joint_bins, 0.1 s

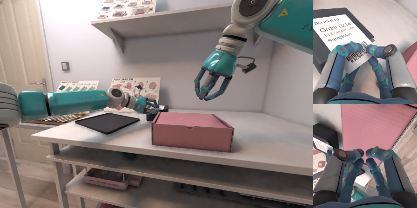R joints 72 34 -36 102 -116 99 98, 525 -84 966, 36 28 -89, -82 54 -16, 10, tips 0 -11 123, 12 0 123, 0 12 123, -12 0 123. L joints 61 36 -47 66 -77 26 -66, 699 98 879, 59 -74 -32, -13 -47 87, 10, tips 0 12 123, 15 0 125, 0 -11 123, -17 0 123. Torso joints 346. Base. Head 9 10. Camera 170 14 994, 97 15 -17, 15 -99 0

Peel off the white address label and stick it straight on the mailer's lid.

128 128 128 128 128 128 128 20 128 128 128 128 128 128 128 128 128 128 128 128 128 128 128 128 128 128 128 2 128 127 129 127 128 128 128 130 128 128 128 128 128 128 128 128 128 128
